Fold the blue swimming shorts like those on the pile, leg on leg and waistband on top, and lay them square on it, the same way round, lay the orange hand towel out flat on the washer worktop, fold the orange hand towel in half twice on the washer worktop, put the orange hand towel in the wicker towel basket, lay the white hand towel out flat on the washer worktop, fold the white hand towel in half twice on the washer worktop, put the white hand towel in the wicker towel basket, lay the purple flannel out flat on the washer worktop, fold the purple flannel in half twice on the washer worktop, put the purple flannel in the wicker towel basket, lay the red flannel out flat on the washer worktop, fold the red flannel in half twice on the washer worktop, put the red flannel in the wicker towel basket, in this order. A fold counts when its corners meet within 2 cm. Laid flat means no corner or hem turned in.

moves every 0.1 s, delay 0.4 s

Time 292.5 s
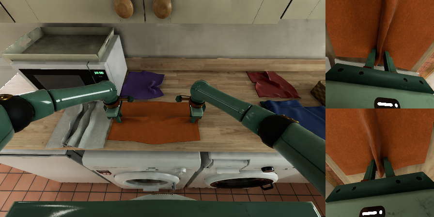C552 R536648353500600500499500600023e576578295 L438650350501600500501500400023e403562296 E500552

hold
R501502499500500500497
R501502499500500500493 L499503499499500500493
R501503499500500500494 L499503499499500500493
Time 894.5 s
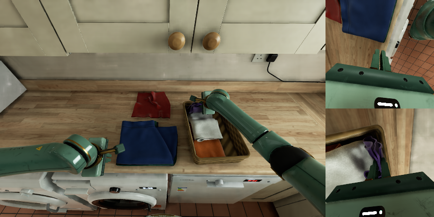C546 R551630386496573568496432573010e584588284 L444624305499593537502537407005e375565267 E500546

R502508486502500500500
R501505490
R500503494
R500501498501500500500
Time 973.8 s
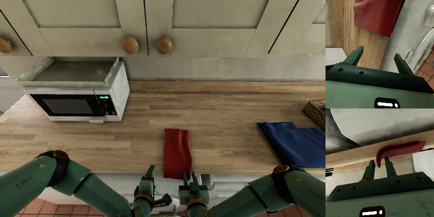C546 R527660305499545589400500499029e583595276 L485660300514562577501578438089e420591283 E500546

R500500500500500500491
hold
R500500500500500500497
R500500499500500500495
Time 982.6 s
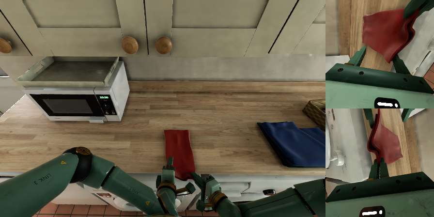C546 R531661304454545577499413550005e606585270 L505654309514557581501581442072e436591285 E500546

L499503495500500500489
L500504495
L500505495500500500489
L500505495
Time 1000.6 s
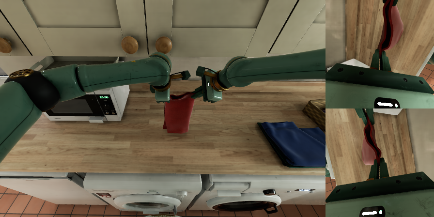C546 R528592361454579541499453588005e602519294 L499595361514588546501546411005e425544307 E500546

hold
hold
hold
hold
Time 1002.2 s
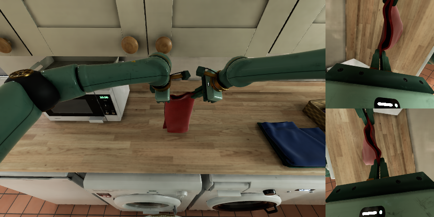C546 R528592361454579541499453588005e602519294 L499595361514588546501546411005e425544307 E500546

hold
R500505498 L499505498
R500511495e502509501 L500511496
R501515491e506514499 L501515492
R503515488e508514497 L502515488
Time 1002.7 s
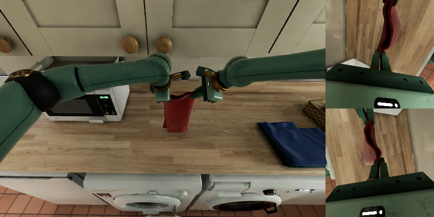C546 R528592361454579541499453588005e602519294 L499595361514588546501546411005e425544307 E500546

R504514484501500500500e509510495 L504514484501500500500
R506512482e510505493 L506512482
R507511481501500500500e511507492 L506511481501500500500
R507512482501500500500 L506512481501500500500
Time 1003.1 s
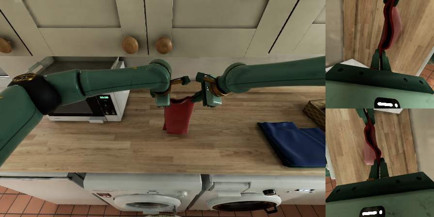C546 R528597358454579541499453588005e604524294 L500600358515588546501546411005e425547306 E500546

R506514483501500500500 L505513483501500500500
R505514483502500500500 L504514484501500500500
R503515483 L504514484502500500500
R503516483502500500500 L503515484
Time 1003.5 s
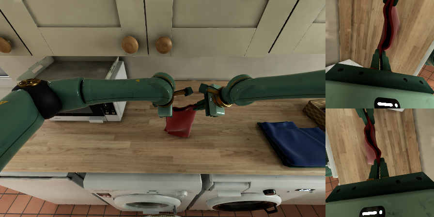C546 R531603350454578543499451587005e609527291 L503605350515587548501548412005e425550306 E500546

R503516484502500500500 L502515484502500501500
R502516484502500500500 L502515484503500500500
R502516484502500500500 L502516484503500500500
R501516484502500500500 L501516485502500500500
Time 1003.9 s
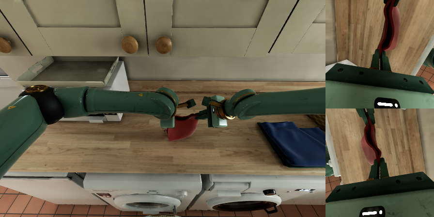C546 R533609343454576545499449586005e613534287 L504612344515585550501550414005e426554305 E500546

R501516485503501500500 L501516485503500500500
R500517485503500500500 L500516485503500500500
R500517484503500500500 L500516486503500500500
R500516485503500500500 L500516486503500500500
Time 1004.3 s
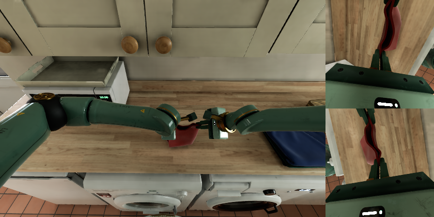C546 R534616337454575548499446584005e617542283 L505619337515583553501554416005e426559304 E500546

R500516485503500500500 L500516485503500500500
R500516485503500500500 L499517485503499500500
R499517485503500500500 L499516486503499500500
R499517485503500500500 L499516486503500500500
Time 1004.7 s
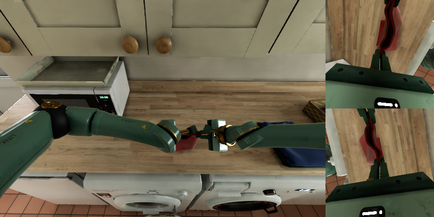C546 R534622331454573551499443582005e618549280 L506625332515581556501557418005e427564303 E500546

R499515487503500500500 L499514488503500500500e503509495
R499512489 L499512490503500500500
R499509491502500500500 L499509492
R499506494 L499507494501500501500
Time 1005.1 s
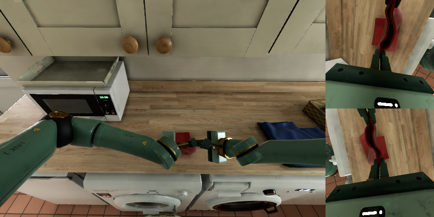C546 R534631325454571554499439579005e619558275 L505633325515579560501560420005e428571299 E500546

R500503497 L499503497501500500500
L499500499501500500500
hold
hold
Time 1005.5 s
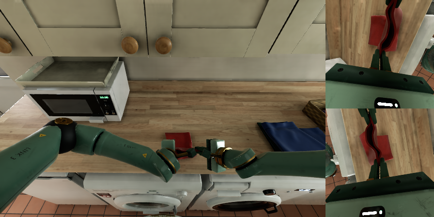C546 R534635321454569556499437578005e619563273 L505638321514577562501562422005e429574298 E500546

R500494498499500500500 L500494498499500500500
R500488496498500500500 L500488496498500500500
R501482495496500500500e504484503 L501483494496500500500
R501479495495500500500e505480504 L501480494495500500500
R502478496495500500500e505480502 L501478496495500500500
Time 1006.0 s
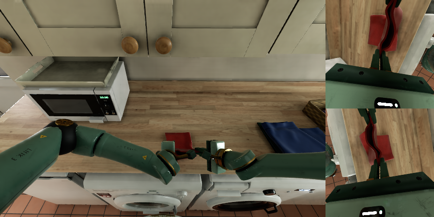C546 R534635321454570555499437578005e619562273 L505638321514577562501562422005e429574298 E500546

R502477497496500500500 L502478497495500501500
R502476498496500500500 L503477498496500501500
R503477499496501500500 L503477498496500500500
R503477499496501500500 L503477499496500500500
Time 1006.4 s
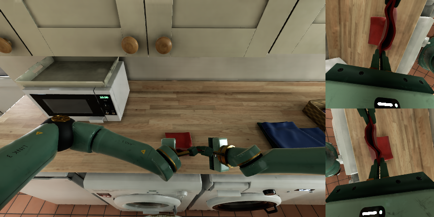C546 R534627319454573551499442582005e621554273 L506630319515581557501558418005e428570300 E500546

R503477499496500500500 L503477498496500500500
R504477499496500500500 L503477498496500500500
R504477499496500500500 L503478498496500500500
R505477499496500500500 L505477498497500500500
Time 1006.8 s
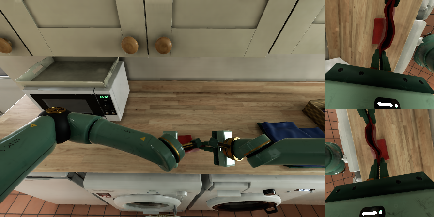C546 R535618318454575547500447585005e624547273 L507620318515584552501552415005e428565302 E500546

R505477498497500500500 L505477498497500501500
R505477498497500500500 L505478497497500501500
R505478498497500500500 L504478497497499500500
R504480499 L503480498
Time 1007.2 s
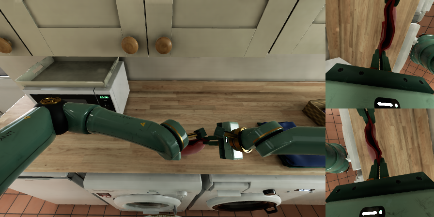C546 R537609317454578543500451587005e625542271 L508612318515587548501548412005e429560304 E500546

R503483499 L503483499498500500500
R502487499499500499500 L502487499
R501490499 L501491499
R500495499499500500500 L500495499
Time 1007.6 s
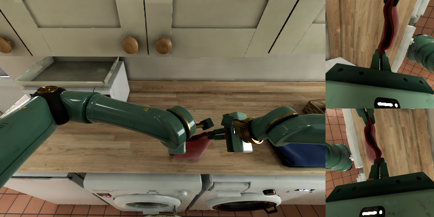C546 R539598316454579540499455589005e628535267 L510601317515588544501545411005e432551307 E500546

hold
hold
hold
hold
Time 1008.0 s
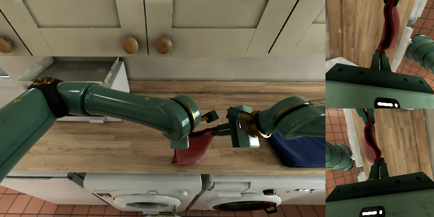C546 R540593316454580539499456590005e628533266 L511596316515589543501544410005e433548307 E500546

hold
hold
hold
hold
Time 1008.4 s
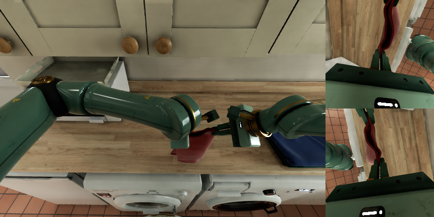C546 R540593316454580539499456590005e628533266 L511596316515589543501544410005e433548307 E500546

hold
hold
hold
hold
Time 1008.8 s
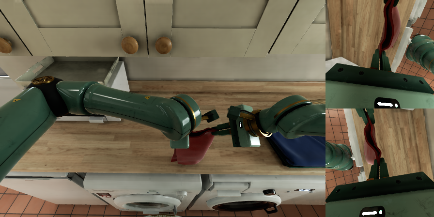C546 R540593316454580539499456590005e628533266 L511596316515589543501544410005e433548307 E500546

hold
hold
hold
hold
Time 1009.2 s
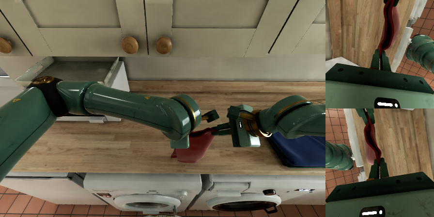C546 R540593316454580539499456590005e628533266 L511596316515589543501544410005e433548307 E500546

hold
hold
hold
hold
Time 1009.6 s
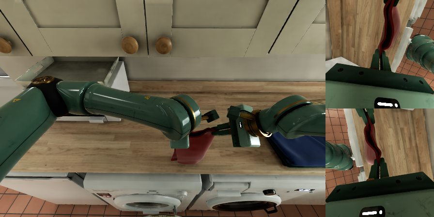C546 R540593316454580539499456590005e628533266 L511596316515589543501544410005e433548307 E500546

hold
hold
hold
hold
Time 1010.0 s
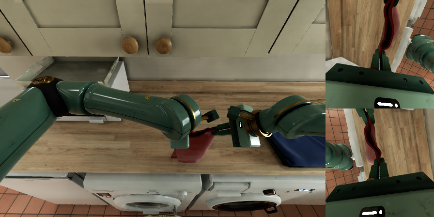C546 R540593316454580539499456590005e628533266 L511596316515589543501544410005e433548307 E500546

hold
hold
hold
R497499504e496495506 L496499504
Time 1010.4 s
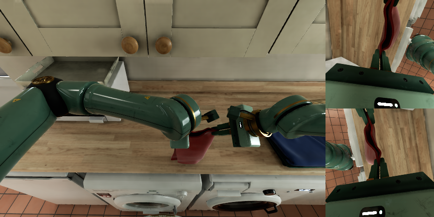C546 R540593316454580539499456590005e628533266 L511596316515589543501544410005e433548307 E500546

R493498510 L493499510
R490498515 L490499515
R489498517 L488498517
R488498517 L488498518
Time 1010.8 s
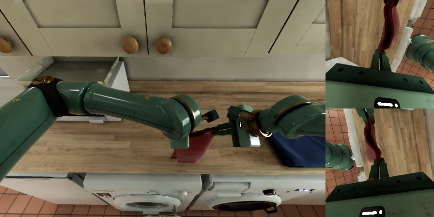C546 R540593316454580539499456590005e628532267 L511596316515589543501544410005e432548307 E500546

R488498517501501500500 L488498518
R488498518 L488499518501500500500
R488498519 L488499518
R489499519 L488499519
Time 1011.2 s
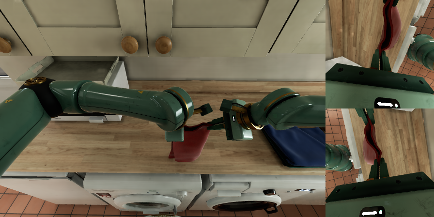C546 R535592323454580538499456590005e623530274 L507595323515589543501543410005e426549306 E500546

R489499518 L488499519
R489499518 L489500518
R489499518501500500500 L489500518
R489499518 L489499518501500500500
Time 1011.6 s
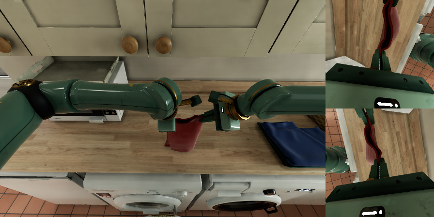C546 R530592331455580539499456590005e618529282 L502595331515589544501544410005e421550305 E500546

R489499518 L489499518
R489500519 L488500519
R489500519501500500500e485497513 L489500519
R489500518 L489500519
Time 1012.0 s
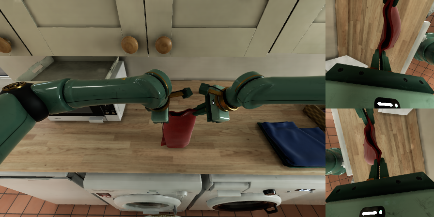C546 R525592339455580540499455589005e612529288 L497595339515589544501544410005e417550304 E500546

R490499518 L489500518501500500500
R491500516 L491501516
R493500514 L493500514
R495500510501500501500 L494500510
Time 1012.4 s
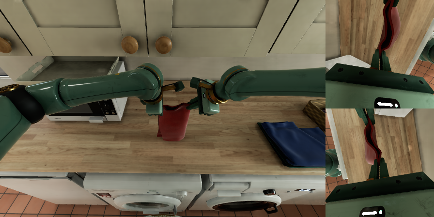C546 R520593347455579540499454589005e605529294 L492596347515588545501545411005e414552303 E500546

R496499506 L496500506
R498499503 L498499503
L499499501
hold
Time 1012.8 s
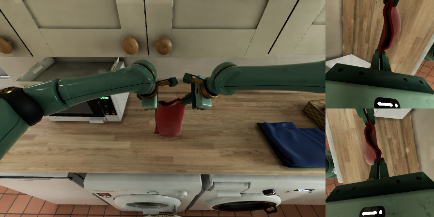C546 R517593354454579540499454589005e601530297 L488596354515588545501546411005e413552303 E500546

hold
hold
hold
R500499499
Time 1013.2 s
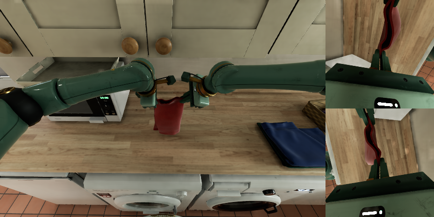C546 R516593356454579541499453588005e600530297 L487596356515588545501546411005e413552303 E500546

hold
hold
hold
hold
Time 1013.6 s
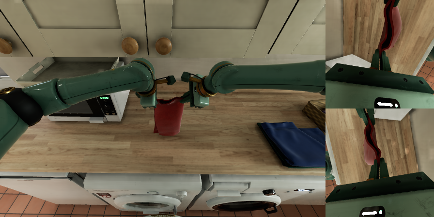C546 R516593355454579541499453588005e600530297 L487596356515588545501546411005e413552303 E500546

hold
hold
hold
hold
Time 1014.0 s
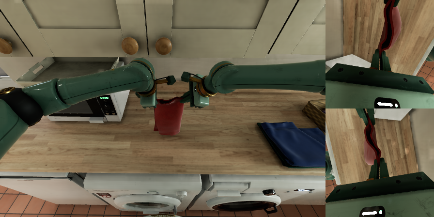C546 R516593355454579541499453588005e600530297 L487596356515588545501546411005e413552303 E500546

hold
hold
hold
hold
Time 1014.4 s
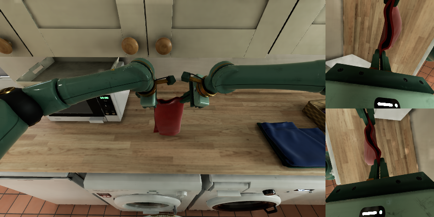C546 R516593355454579541499453588005e600530297 L487596356515588545501546411005e413552303 E500546

hold
hold
hold
R500505497 L500505497
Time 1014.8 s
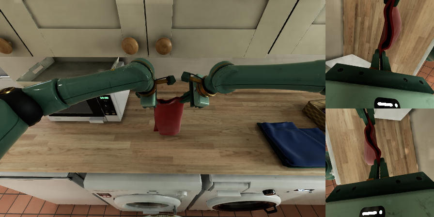C546 R516593355454579541499453588005e600530297 L487596356515588545501546411005e413552303 E500546

R500510494 L500510495
R502513491 L501513491
R504514487 L503513487501500500500
R505513484501500500500 L505513484
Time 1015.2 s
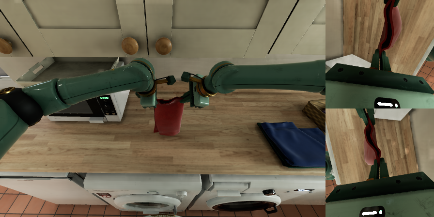C546 R516593355454579541499453588005e600531297 L487596356515588546501546411005e413553303 E500546

R506512482 L507512483
R508511482 L507512482
R507512483501500499500 L507511483501500500500
R506513484 L506512483
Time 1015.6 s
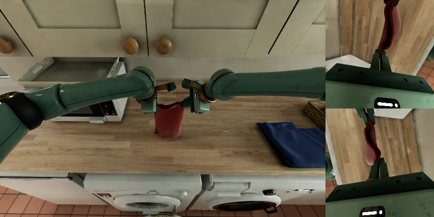C546 R517599351454578541499453588005e603534296 L488602351515587546501547412005e412556301 E500546

R505513484 L505513484
R504513484 L504513484501500500500
R504514483501500500500 L504514484
R504515484 L503515484501500500500
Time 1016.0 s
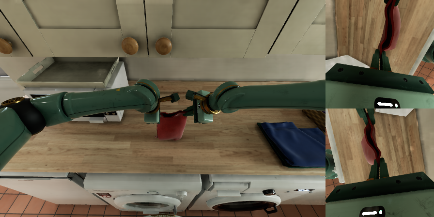C546 R520604344454578543499451587005e607538293 L491607344515587547501548412005e413560301 E500546

R502515484501500500500 L502515485
R501515485 L501515485501500501500
R501516485501500500500 L501515485
R501516484 L501515485501500500500
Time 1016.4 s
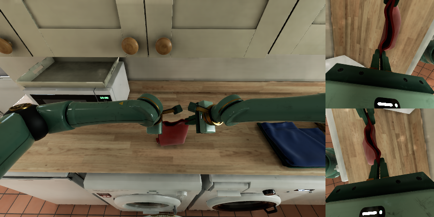C546 R522610338454578543499451587005e609542290 L493613338515586548501549413005e414563300 E500546

R500516484e502512496 L500515485
R500515484501500500500e502511496 L499515484501500500500
R500515484 L499515485
R500516485 L500515485
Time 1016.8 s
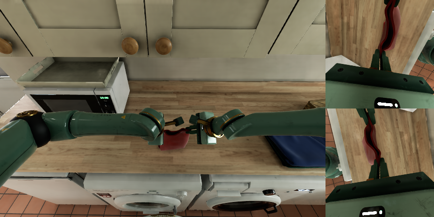C546 R523617331454577545499449586005e612550287 L494620331514586549500550413005e415569297 E500546

R499516485 L500516485
R499516484 L499517485501500500500
R499516484501500500500 L499516485
R499515484 L499515484
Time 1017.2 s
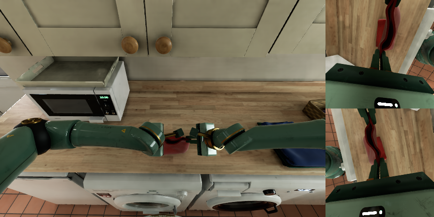C546 R523623324454576545499448586005e613555285 L494626325515585550501551414005e414574295 E500546

R499514483 L499514483
R499512482 L499512483
R499511482 L499510482
R499509481 L499508481
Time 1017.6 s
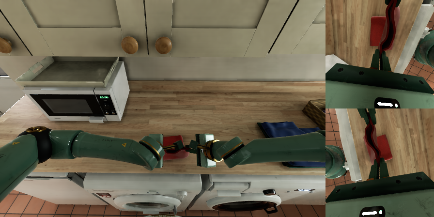C546 R523630318454576546499448585005e613561282 L494633318515585551501552414005e414579292 E500546

R499507480 L498508480
R499506481 L499506482
R499505484 L499504484
R499503488 L499503487
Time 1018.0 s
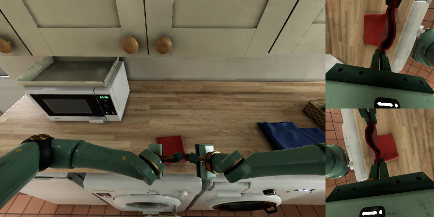C546 R522636311454576546499448585005e613567278 L494638311515585551501552414005e414583288 E500546

R500501491 L499502491
R500500495 L500500496e502500501
hold
hold
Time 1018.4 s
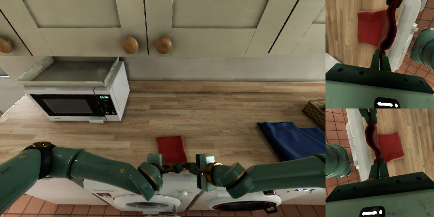C546 R522638303454576546499448585005e613570275 L493641303515585551501552414005e414587285 E500546

hold
R500497504498500500500e499493507 L499497504499500500500
R500493509496500500500 L499494508496500500500
R500491514494500500500 L500491513493500500500
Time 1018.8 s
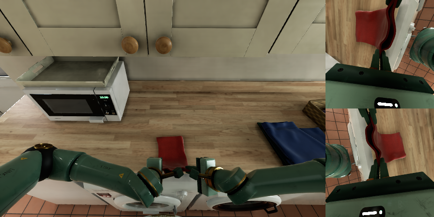C546 R522638302454576546499448585005e614570274 L493641302515585551501552414005e414586285 E500546

R500490517492500500500 L500490516492500500500
R500490518491500500500 L499490517492500500500
R499491518491500500500 L499491517491500500500
R499492518491501500500 L499492517491500500500
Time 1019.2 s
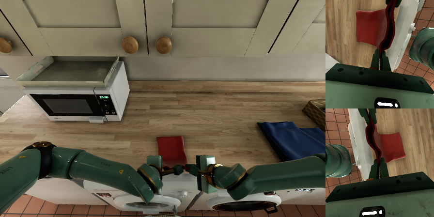C546 R522636304454578543499451587005e613566278 L493639304515587548501548412005e414583288 E500546

R499493519491501500500 L499492518491500500500
R499494520491500500500 L499493519491500500500
R499495520491500500500 L498494519491500500500
R499496520491500500500 L499496518491500500500
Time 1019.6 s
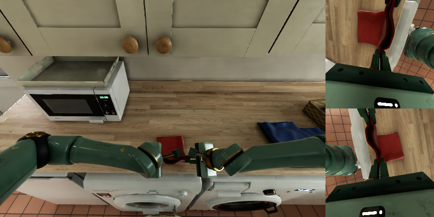C546 R521633312454582533499462593005e611557285 L493635312515592537501537407005e413577292 E500546

R499499520492500499500 L499498517492500500500
R499501520492500499500 L499501516492500500500
R499504519492500500500e483489514 L500503517492500500500
R499506519492500500500 L500505517492500500500
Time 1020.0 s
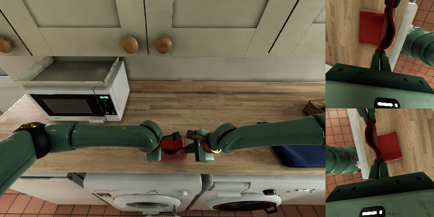C546 R521630320454586522499475597005e606549292 L492633320515596525501525403005e413572295 E500546

R499507519492500500500 L500506515492500500500
R499508517491501500500 L500506514492500500500
R499509516491501500500 L499507513492500500500
R499512515492500500500 L499509512492500500500
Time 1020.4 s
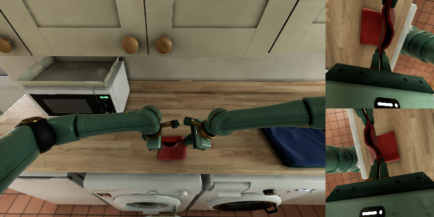C546 R520632329455588512499486599005e599545298 L492634327515598513501513401005e417571297 E500546

R498513515492500500500 L499512512492500500500
R498514514492500500500 L499513511492500500500
R498515513492501500500 L499513510492500500500
R499516511493501500500 L499513509493500500500
